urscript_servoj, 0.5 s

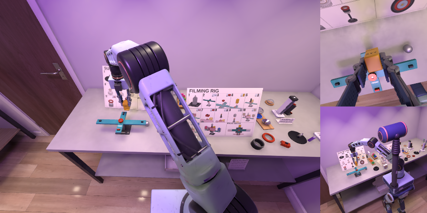R joints -38 47 -9 67 7 67 32, 549 342 166, 0 0 -100, -4 -100 0, 31. Torso joints 407. Base. Head 0 46. Camera 1 135 695, 70 0 -72, 0 -100 0
servoj([-0.6651, 0.8200, -0.1515, 1.1647, 0.1236, 1.1610, 0.5521])
rq_move(198)
set_torso([0.407])
set_base([0.000, 0.000, 0.0000])
set_head([0.0004, 0.7987])

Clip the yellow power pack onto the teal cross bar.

servoj([-0.6920, 0.8326, -0.1473, 1.1595, 0.1207, 1.1542, 0.5743])
rq_move(255)
